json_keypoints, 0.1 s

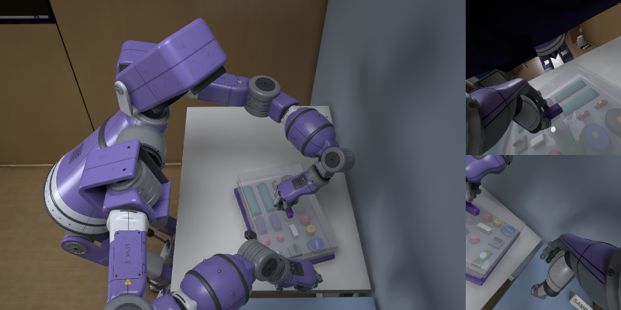R 444 -317 131, 0 0 -100, 99 17 0, 56, tips 15 11 125, 24 82 125, 6 82 125, -10 40 66. L 453 -58 111, -6 3 -100, 97 24 -5, 12, tips 15 -33 124, 24 -60 125, 6 -60 125, -10 -42 56. Base. Camera 290 -776 1141, 1 66 -75, 100 -1 0
{"right": {"points": [444.7, -317.5, 251.3, 406.5, -323.6, 131.4, 481.9, -310.9, 131.1], "thumb": [14.9, 11.0, 124.6], "index": [23.5, 82.3, 125.3], "middle": [5.9, 82.5, 125.4], "ring": [-10.2, 40.2, 65.8]}, "left": {"points": [460.1, -61.9, 230.5, 467.9, -54.3, 109.9, 437.3, -61.8, 111.6], "thumb": [15.1, -33.5, 124.5], "index": [23.6, -60.2, 125.5], "middle": [5.8, -60.0, 125.1], "ring": [-10.0, -42.3, 55.8]}, "base": [0.0, 0.0, 0.000]}

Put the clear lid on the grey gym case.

{"right": {"points": [444.5, -317.4, 251.4, 406.3, -323.5, 131.5, 481.9, -310.8, 131.2], "thumb": [14.9, 10.5, 124.7], "index": [23.5, 81.9, 125.3], "ring": [-10.2, 40.1, 65.9]}, "left": {"points": [466.7, -63.9, 230.2, 464.7, -56.6, 110.0, 445.3, -61.3, 111.7], "thumb": [15.1, -44.5, 121.5], "index": [22.6, -54.4, 123.7], "middle": [6.2, -54.7, 123.5], "ring": [-10.0, -43.3, 55.8]}, "base": [-0.1, 0.2, 0.000]}
